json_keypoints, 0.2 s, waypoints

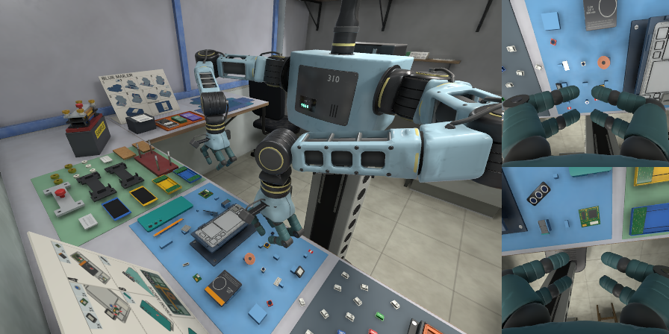R 370 -199 96, 0 1 -100, 5 -100 -1, 37, tips 19 -27 111, 19 26 111, -19 26 111, -19 -26 111. L 440 147 98, -1 0 -100, 7 -100 0, 13, tips 19 14 109, 19 -15 109, -19 -15 109, -19 15 109. Base. Camera 708 404 506, -53 -67 -52, -78 62 0
{"right": {"points": [370.2, -199.8, 215.8, 368.5, -170.4, 96.0, 371.2, -227.1, 95.5], "thumb": [18.6, -26.5, 110.9], "index": [18.6, 26.4, 110.8], "middle": [-18.6, 26.5, 110.8], "ring": [-18.6, -26.4, 110.8]}, "left": {"points": [440.5, 147.3, 218.2, 441.0, 131.1, 98.2, 438.7, 163.7, 98.3], "thumb": [18.6, 14.4, 109.2], "index": [18.6, -14.5, 109.3], "middle": [-18.6, -14.5, 109.3], "ring": [-18.6, 14.5, 109.3]}, "base": [0.0, 0.0, 0.000]}

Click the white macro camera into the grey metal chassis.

{"right": {"points": [369.1, -198.8, 216.4, 367.6, -169.7, 96.6, 370.4, -226.1, 96.2], "thumb": [18.6, -26.7, 110.9], "index": [18.6, 26.4, 110.7], "middle": [-18.6, 26.4, 110.7], "ring": [-18.6, -26.4, 110.7]}, "left": {"points": [439.6, 148.4, 218.5, 440.2, 132.1, 98.6, 437.9, 164.7, 98.5], "index": [18.6, -14.4, 109.4], "middle": [-18.6, -14.4, 109.4], "ring": [-18.6, 14.4, 109.4]}, "base": [23.6, -31.4, 0.081]}
